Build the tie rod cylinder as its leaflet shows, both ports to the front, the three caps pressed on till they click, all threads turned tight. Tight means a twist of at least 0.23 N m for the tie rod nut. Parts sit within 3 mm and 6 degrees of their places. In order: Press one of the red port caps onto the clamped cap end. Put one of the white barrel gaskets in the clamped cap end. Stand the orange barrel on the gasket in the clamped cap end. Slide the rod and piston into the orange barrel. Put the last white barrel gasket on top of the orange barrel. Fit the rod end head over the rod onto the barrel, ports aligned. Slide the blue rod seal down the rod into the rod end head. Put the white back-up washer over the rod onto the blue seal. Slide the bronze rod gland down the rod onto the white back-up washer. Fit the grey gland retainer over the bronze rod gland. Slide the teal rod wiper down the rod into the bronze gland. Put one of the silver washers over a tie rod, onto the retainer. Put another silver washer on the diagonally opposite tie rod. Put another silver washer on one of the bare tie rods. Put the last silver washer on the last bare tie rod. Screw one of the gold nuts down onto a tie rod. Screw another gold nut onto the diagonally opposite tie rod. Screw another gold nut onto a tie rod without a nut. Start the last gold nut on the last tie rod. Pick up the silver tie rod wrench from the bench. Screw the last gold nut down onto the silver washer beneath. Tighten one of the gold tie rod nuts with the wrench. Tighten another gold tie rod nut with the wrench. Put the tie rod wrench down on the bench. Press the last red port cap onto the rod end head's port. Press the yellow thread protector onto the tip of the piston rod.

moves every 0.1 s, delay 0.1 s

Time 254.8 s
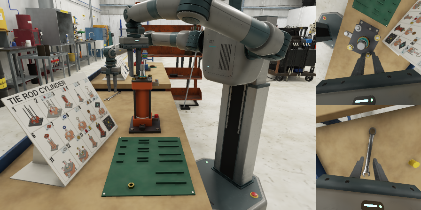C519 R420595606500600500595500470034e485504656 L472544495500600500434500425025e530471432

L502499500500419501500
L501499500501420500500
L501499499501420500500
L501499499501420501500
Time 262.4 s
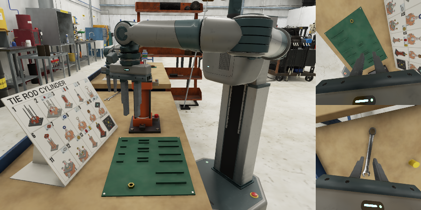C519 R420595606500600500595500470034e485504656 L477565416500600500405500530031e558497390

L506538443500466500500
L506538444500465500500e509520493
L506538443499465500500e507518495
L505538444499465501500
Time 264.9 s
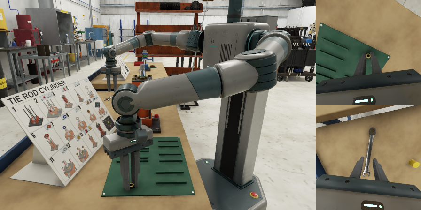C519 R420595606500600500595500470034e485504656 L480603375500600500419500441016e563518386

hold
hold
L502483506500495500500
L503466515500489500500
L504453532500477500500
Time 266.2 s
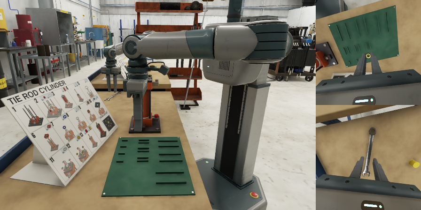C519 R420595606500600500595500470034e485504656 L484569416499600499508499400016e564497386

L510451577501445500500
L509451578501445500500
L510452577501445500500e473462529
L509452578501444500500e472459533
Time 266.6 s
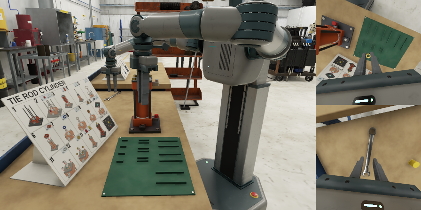C519 R420595606500600500595500470034e485504656 L486554440499600499563500422016e557487392

L510453578501444500500e472457537
L510456577501444500500e472458541
L510462576501445500500e474460543
L509477566501452500500e477469539
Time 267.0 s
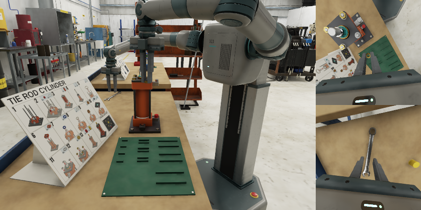C519 R420595606500600500595500470034e485504656 L489540464499600499596501472016e549473404

L507493552501462500500
L506503533501475499500
L504504517
hold
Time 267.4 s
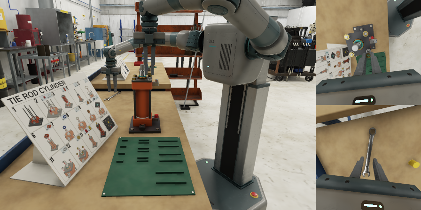C519 R420595606500600500595500470034e485504656 L490539478500600499600500505016e544468412

L502500502
hold
hold
R500510500 L501503501500487501500
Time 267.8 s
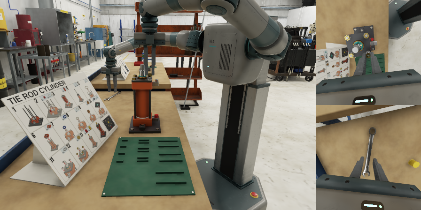C519 R420595606500600500595500470034e485504656 L490539479500600500600500507016e544468412

R500521500 L501506500500477501500
R500526500 L501509500500477501500
R501524500 L501509500500489500500
R501515500 L501507500500518500500
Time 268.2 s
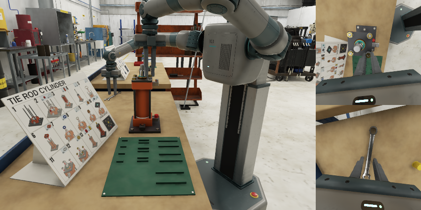C519 R419602606500600500595499470034e483505654 L490542479500600500596500527016e544467413

R501508500500500501466 L502504500500546500500
L501501500501567501500
L501501500501577500500
L501501500501579500500
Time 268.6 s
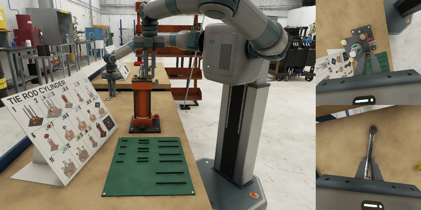C519 R419604606500600500595500470017e483505654 L491542479500600500595500470016e542472412

L501501500500579500500
L501501500500579500500
L501501500500579500500
L500501500500579500500
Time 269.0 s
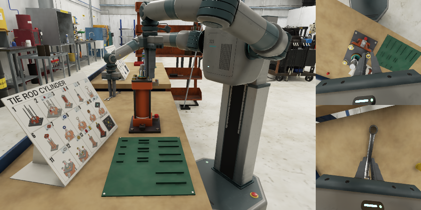C519 R419604606500600500595500470017e483505654 L491542479500600500541500409016e541479410

L500501500500579500500
L500501500500579500500
L500501500500579500500
L500501500500579500500e496513501
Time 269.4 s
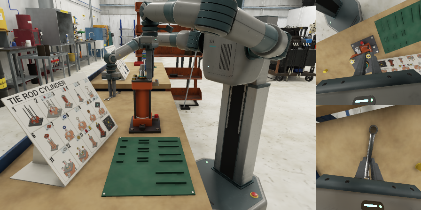C519 R419604606500600500595500470017e483505654 L491542478500600500468500405016e540483410

L500501500500579500500
L500501501500578500500
L500501501500578500500
L500501501500579500500
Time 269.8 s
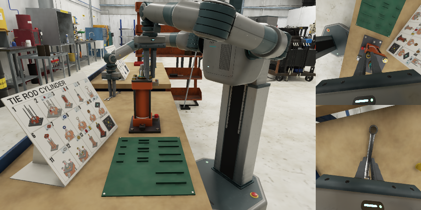C519 R419604606500600500595500470017e483505654 L491543478500600500405500470016e539488410

L500501501500579500500
L500501501500579500500
L500501501500579500500
L500501501500579500500
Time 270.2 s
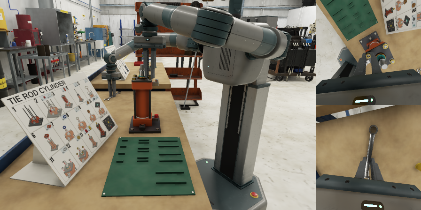C519 R419604606500600500595500470017e483505654 L490543478500600500414500552016e538492410

L501501501500579500500
L501501501500578500500
L501501501500578500500
L501501501500575500500
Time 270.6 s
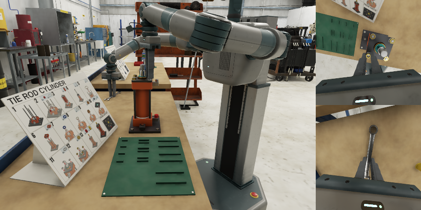C519 R419604606500600500595500470017e483505654 L490543478500600500482500598016e537495411

L501501501500556500500
hold
hold
hold
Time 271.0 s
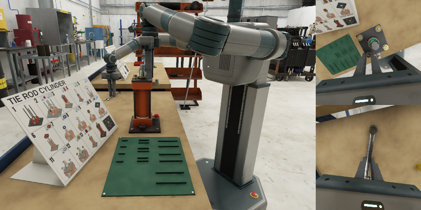C519 R419604606500600500595500470017e483505654 L490543478500600500528500596016e536497411

hold
hold
L501500501500477500510e507469497
L501500500500452500509e510456497
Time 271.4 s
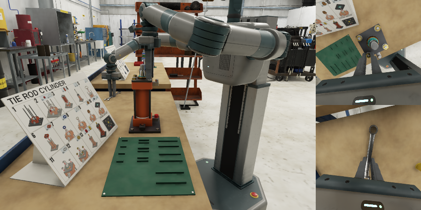C519 R419604606500600500595500470017e483505654 L490543479500600500526500597025e537496411

L501499499500432500500
L502498499501423501500
L501498499501421501500
L501498499501420501500e504482501
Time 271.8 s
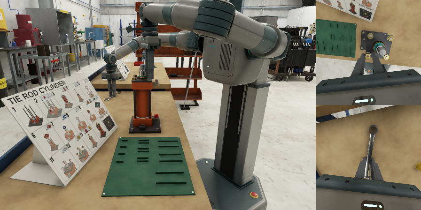C519 R419604606500600500595500470017e483505654 L490543479500600500452500587025e540484410

L501499500501420500500
L501499500501419500500
L502499500500419500500
L501499499500419500500e504481504
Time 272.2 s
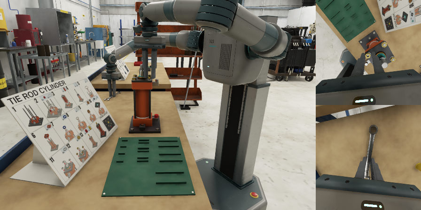C519 R419604606500600500595500470017e483505654 L490543479500600500402500519025e541479410

L502499500500420500500
L501499500500420501500
L501499500500420501500
L501499499500419501500
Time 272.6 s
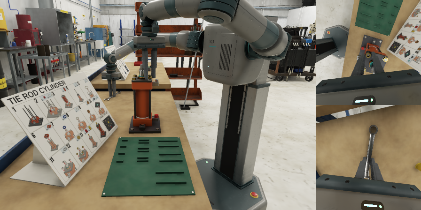C519 R419604606500600500595500470017e483505654 L490543479500600500422500437025e542472412

L501499500501419501500e505479506
L501499500501419501500
L502499500500419500500
L502499500500420500500
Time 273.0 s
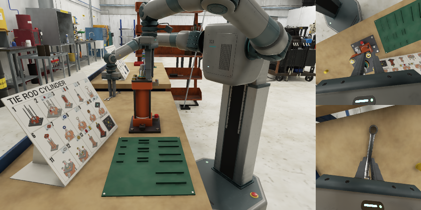C519 R419604606500600500595500470017e483505654 L490543479500600500498500400025e544465413

L501499499500420500500e505475511
L501499499500420501500
L501499499500419501500
L501499499500419501500
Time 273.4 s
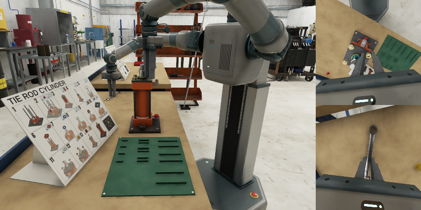C519 R419604606500600500595500470017e483505654 L490543479500600500575500434025e546457417

L501499500501419500500
L501499500501424500500
L501499500500444500500
L501499499500471500475
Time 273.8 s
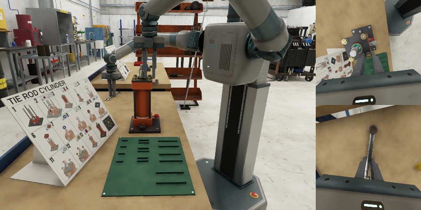C519 R419604606500600500595500470017e483505654 L490543479500600500600500502025e548451420

L502499499500510500500
L501499499500544500500
L501499499500566500500e493523487
L501499499500577500500
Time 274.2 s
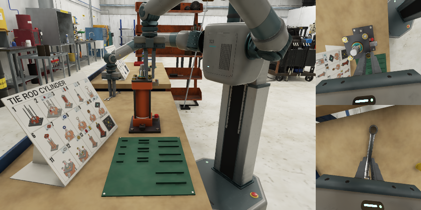C519 R419604606500600500595500470017e483505654 L491543479500600500598500483016e547453419

L500499499500580500500
L500499499500581500500
L500499500500581500500
L500499500500582500500
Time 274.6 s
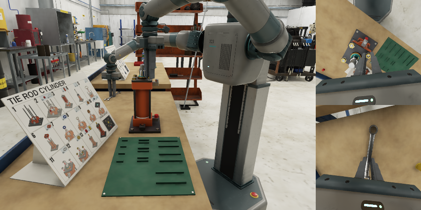C519 R419604606500600500595500470017e483505654 L491543479500600500559500420016e546459416

L500499500500582500500e493525492
L500499500500582500500
L500499500500582500500
L500499500500582500500
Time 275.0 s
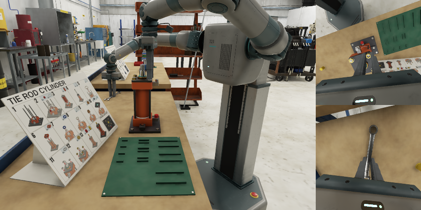C519 R419604606500600500595500470017e483505654 L491543478500600499465499406016e543469412

L500499501501582500500
L500499501501582500500e494521496
L500499501500581500500
L500499501500580500500
